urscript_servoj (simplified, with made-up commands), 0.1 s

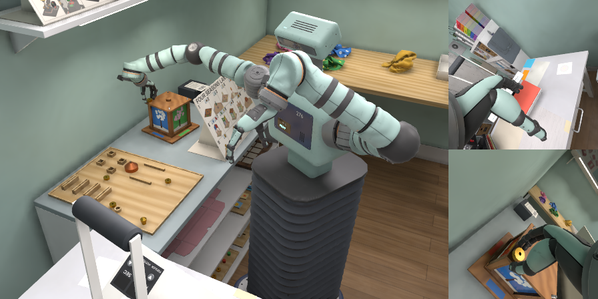R joints 73 93 -103 52 -123 112 -89, 282 -742 172, 0 0 -100, -91 -41 0, 35, tips 12 16 105, 20 63 105, 6 63 106. L joints 114 80 -65 97 131 -113 82, 470 259 512, 0 0 -100, -100 0 0, 81, tips 13 10 103, 18 -89 104, 3 -90 105. Torso joints 309. Base. Camera 952 886 1036, -46 -69 -55, -83 55 0
right: servoj([1.2769, 1.6214, -1.8011, 0.9081, -2.1478, 1.9502, -1.5545])
right: rq_move(145)
right: set_thumb([0.012, 0.016, 0.105])
right: set_index([0.020, 0.063, 0.105])
right: set_middle([0.006, 0.063, 0.106])
left: servoj([1.9889, 1.3925, -1.1368, 1.6913, 2.2846, -1.9729, 1.4247])
left: rq_move(0)
left: set_thumb([0.013, 0.010, 0.103])
left: set_index([0.018, -0.089, 0.104])
left: set_middle([0.003, -0.090, 0.105])
set_torso([0.309])
set_base([0.000, 0.000, 0.0000])

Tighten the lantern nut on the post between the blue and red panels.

right: servoj([1.2768, 1.6208, -1.8012, 0.9072, -2.1477, 1.9504, -1.5550])
right: rq_move(143)
set_base([0.000, 0.000, 0.0001])
